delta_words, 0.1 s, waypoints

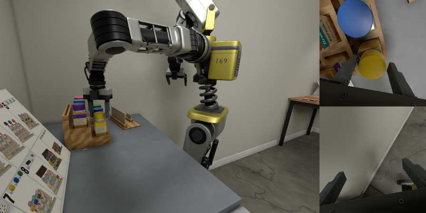R 128 91 1037, 24 76 60, 93 0 -36, 110. L -266 210 633, 1 100 0, 100 -1 -4, 59. Base. Camera 344, 1 25 97, 100 -4 0

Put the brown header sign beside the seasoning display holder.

R right 0 tipaway 0 L left 1 up 23 away 5 tipaway 0 B500500500
